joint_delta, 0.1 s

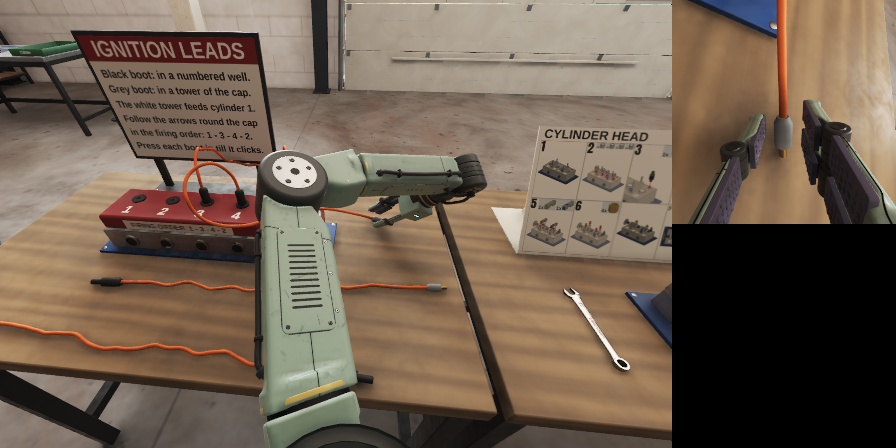R joints -24 107 101 91 -72 -105 12, 820 -43 39, 31 61 -73, 88 10 47, 31. Torso joints 561. Base. Camera 240 9 500, 76 8 -65, 11 -99 0

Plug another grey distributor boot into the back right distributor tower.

R494493505500509509502500 B500500500
